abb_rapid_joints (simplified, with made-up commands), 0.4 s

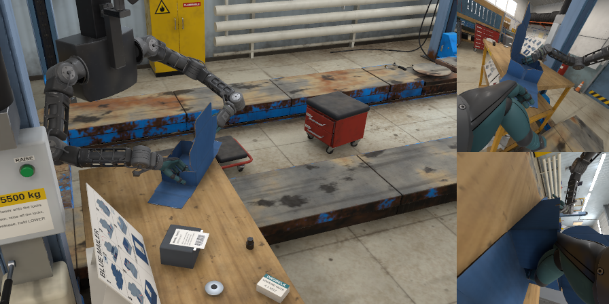R joints 27 40 -38 94 83 -49 -107, 591 -142 841, 70 21 -68, -31 95 -3, 0, tips 15 38 124, 21 49 125, 4 51 125, -12 51 121. L joints 18 57 -32 88 123 -81 -31, 385 259 854, -66 -49 -57, -59 81 -1, 69, tips 15 -5 124, 21 -89 126, 4 -89 125, -13 -89 122. Torso joints 335. Base. Camera 1614 -1296 1879, -49 71 -51, 82 57 1
T_ROB_R: MoveAbsJ [27.3,39.7,-37.7,93.9,83.0,-48.7,-107.5], v10, fine, tool0;
T_ROB_R: g_MoveTo 0.0;
T_ROB_R: Set_thumb [15.1,37.7,123.6];
T_ROB_R: Set_index [21.2,49.4,125.0];
T_ROB_R: Set_middle [4.0,50.7,124.8];
T_ROB_R: Set_ring [-12.4,50.9,120.7];
T_ROB_L: MoveAbsJ [17.7,56.8,-32.5,88.2,122.7,-81.4,-30.9], v10, fine, tool0;
T_ROB_L: g_MoveTo 69.0;
T_ROB_L: Set_thumb [14.6,-4.7,124.1];
T_ROB_L: Set_index [20.8,-88.8,125.5];
T_ROB_L: Set_middle [3.7,-88.7,125.1];
T_ROB_L: Set_ring [-12.7,-89.5,121.9];
Set_torso [334.9];
Set_base [0.0,0.0,0.0];

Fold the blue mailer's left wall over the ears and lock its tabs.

T_ROB_R: MoveAbsJ [26.0,39.5,-37.3,93.8,83.8,-47.2,-110.2], v20, fine, tool0;
T_ROB_R: Set_thumb [16.5,65.4,110.5];
T_ROB_R: Set_index [18.5,27.8,113.2];
T_ROB_R: Set_middle [4.5,45.1,121.8];
T_ROB_R: Set_ring [-11.4,49.5,119.6];
T_ROB_L: MoveAbsJ [17.4,48.5,-34.5,71.1,127.7,-88.2,-31.9], v200, fine, tool0;
T_ROB_L: g_MoveTo 64.1;
T_ROB_L: Set_thumb [15.2,-6.8,124.1];
T_ROB_L: Set_index [20.8,-86.6,125.5];
T_ROB_L: Set_middle [3.7,-86.7,125.1];
T_ROB_L: Set_ring [-12.7,-87.5,121.9];
